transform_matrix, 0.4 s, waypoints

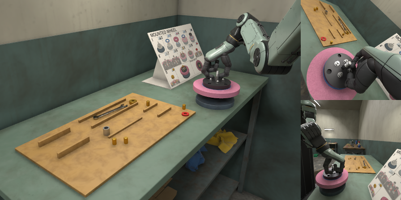R 639 -315 100, -4 -6 -100, 69 72 -7, 8, tips 21 36 129, 25 72 131, 8 53 83, -13 49 74. Base. Camera -116 556 493, 75 -52 -41, -57 -82 0
matrix: -0.722 0.691 -0.044 0.639 0.692 0.720 -0.057 -0.315 -0.007 -0.072 -0.997 0.100; gripper: 0.008; thumb: 0.021 0.036 0.129; index: 0.025 0.072 0.131; middle: 0.008 0.053 0.083; ring: -0.013 0.049 0.074
base: 0.000 0.000 0.000

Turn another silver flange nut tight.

matrix: -0.852 0.523 -0.035 0.639 0.524 0.850 -0.063 -0.314 -0.003 -0.072 -0.997 0.101; gripper: 0.006; thumb: 0.022 0.038 0.129; index: 0.024 0.074 0.131; middle: 0.007 0.053 0.089; ring: -0.013 0.048 0.079
